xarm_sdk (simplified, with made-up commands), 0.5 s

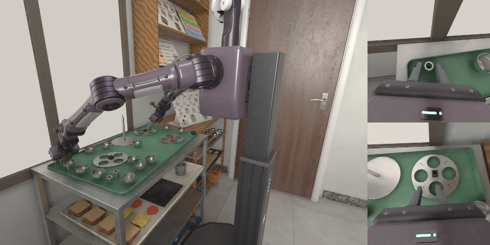R 672 -127 68, 59 11 -80, 20 -98 1, 35. L 699 456 30, 68 -5 -73, -7 -100 0, 36. Base. Camera -272 801 464, 55 -79 -27, -82 -58 1
right.set_servo_cartesian([672.0, -126.5, 68.0, 179.4, -37.0, 11.8])
right.set_gripper_position(267)
left.set_servo_cartesian([699.4, 455.8, 29.8, 179.8, -43.3, -3.6])
left.set_gripper_position(277)
base.move(0.0, 0.0, 0.0)

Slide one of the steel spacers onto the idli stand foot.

right.set_servo_cartesian([677.9, -127.1, 70.0, 179.4, -37.0, 11.9])
left.set_servo_cartesian([699.6, 454.8, 39.1, 179.8, -43.3, -3.6])
left.set_gripper_position(99)
base.move(0.1, -0.1, 0.0)
